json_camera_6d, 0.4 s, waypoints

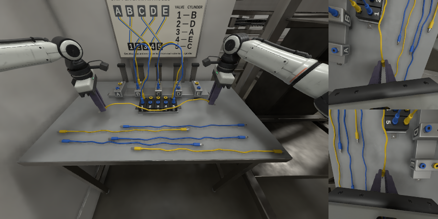R 240 -44 562, -3 71 70, 13 -69 71, 12. L -296 -10 527, 1 69 73, 34 68 -65, 12. Base. Head 0 43. Camera 443, 0 -73 -68
{"right": {"position": [0.240, -0.044, 0.562], "rotation": [-0.991, -0.113, 0.075, 0.133, -0.695, 0.707], "gripper": 0.012}, "left": {"position": [-0.296, -0.010, 0.527], "rotation": [0.941, -0.253, 0.224, 0.338, 0.680, -0.651], "gripper": 0.012}, "base": [0.000, 0.000, 0.000], "head": [0.000, 0.749]}

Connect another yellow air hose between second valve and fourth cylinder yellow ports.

{"right": {"position": [0.245, -0.079, 0.557], "rotation": [-0.906, -0.420, -0.051, 0.268, -0.664, 0.698], "gripper": 0.007}, "left": {"position": [-0.261, -0.026, 0.501], "rotation": [0.759, -0.630, 0.163, 0.593, 0.567, -0.572], "gripper": 0.007}, "base": [0.000, 0.000, 0.000], "head": [-0.001, 0.749]}
